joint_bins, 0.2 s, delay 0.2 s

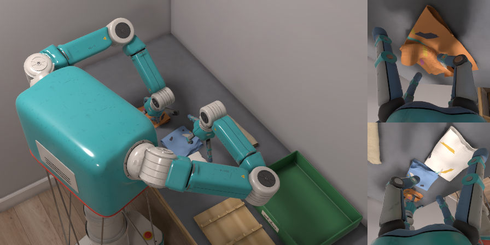R joints 50 59 -49 131 -103 82 98, 357 -175 151, 8 30 -95, -93 37 4, 50, tips 0 -32 123, 93 0 111, 0 31 123, -92 0 112. L joints 99 14 -117 94 -91 76 -6, 395 126 39, 13 51 -85, -21 -83 -52, 47, tips 0 31 123, 91 0 113, 0 -30 123, -93 0 111. Torso joints 434. Base. Camera -490 -829 1484, 49 43 -76, 67 -74 2

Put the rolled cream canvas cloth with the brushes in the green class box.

128 128 128 128 128 128 128 102 128 128 128 128 128 128 128 128 128 128 128 128 128 130 129 129 128 126 126 113 128 128 128 128 128 128 128 128 128 128 128 128 128 128 128 128
